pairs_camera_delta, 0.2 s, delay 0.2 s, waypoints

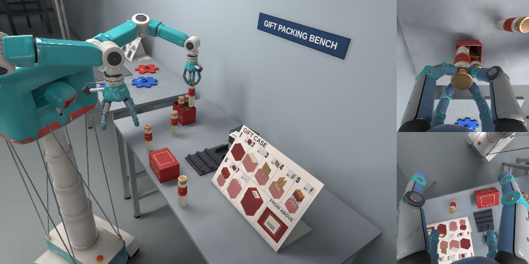R -265 -50 956, -4 83 56, 48 -47 74, 126, tips 0 -73 123, 72 0 123, 0 72 123, -72 0 123. L -37 -278 1589, -3 83 55, -24 53 -81, 29, tips 0 20 124, 22 0 123, 0 -23 123, -21 0 123. Base. Camera 916, 4 -83 -56

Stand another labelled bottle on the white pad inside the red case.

R: position x=-1 y=+0 z=+0 rotation rx=+0.0 ry=+0.0 rz=-0.1 thumb thumb_x=+0 thumb_y=+0 thumb_z=+0 middle middle_x=+0 middle_y=+0 middle_z=+0 | L: position x=-3 y=+5 z=+8 rotation rx=+0.1 ry=+0.4 rz=+0.2 grip=-15 thumb thumb_x=+0 thumb_y=-12 thumb_z=-5 index index_x=-16 index_y=-1 index_z=-7 middle middle_x=-1 middle_y=+19 middle_z=-8 ring ring_x=+18 ring_y=-1 ring_z=-9 | base forward=+0 left=+0 turn_left=+0.1
